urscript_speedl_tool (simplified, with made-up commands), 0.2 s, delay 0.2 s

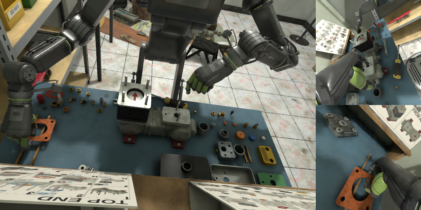R -302 645 353, 0 100 0, 5 0 -100, 4, tips 18 32 107, 19 59 107, 6 43 68, -10 40 60, -21 40 55. L 232 480 518, 0 100 1, 95 0 30, 39, tips 15 -10 124, 15 -84 125, 7 -43 74, -10 -40 66, -21 -39 60. Base. Camera 662, 13 74 66, 98 -18 0

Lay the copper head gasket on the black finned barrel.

right: speedl(in_tool([0.000, 0.000, 0.000, 0.00, 0.00, 0.00]), a=5)
right: rq_move(250)
right: set_thumb([0.000, 0.000, 0.000])
right: set_index([0.000, 0.000, 0.000])
right: set_middle([0.000, 0.005, 0.003])
right: set_ring([0.000, 0.000, 0.000])
right: set_little([0.000, 0.000, 0.000])
left: speedl(in_tool([0.000, 0.000, 0.000, 0.00, 0.00, 0.00]), a=5)
left: rq_move(151)
left: set_thumb([0.000, 0.000, 0.000])
left: set_index([0.000, 0.000, 0.000])
left: set_middle([0.000, 0.000, 0.000])
left: set_ring([0.000, 0.000, 0.000])
left: set_little([0.000, 0.000, 0.000])
set_base([0.000, 0.000, 0.00])
